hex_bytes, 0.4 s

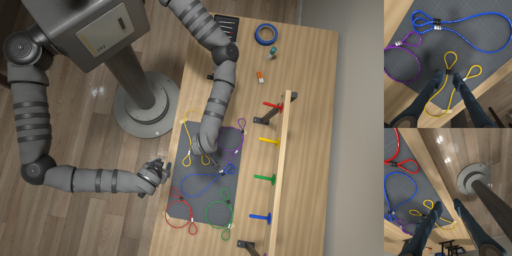R -128 1120 60, 12 95 29, -92 0 38, 31. L 40 1160 124, 0 100 0, -93 0 -38, 28. Camera 1208, 0 98 19, 100 0 0

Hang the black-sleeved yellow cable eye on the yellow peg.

800800800800800800C048017F8936800800800C6C
